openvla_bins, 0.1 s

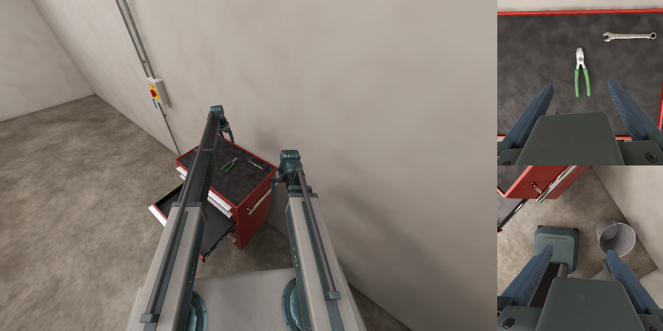R 166 130 842, 1 68 73, 100 -7 6, 80. L -142 -177 1125, 14 52 84, 82 42 -39, 80. Camera 1906, 0 -69 -73

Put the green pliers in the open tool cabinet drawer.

128 134 134 128 128 128 255 128 134 134 128 128 128 255
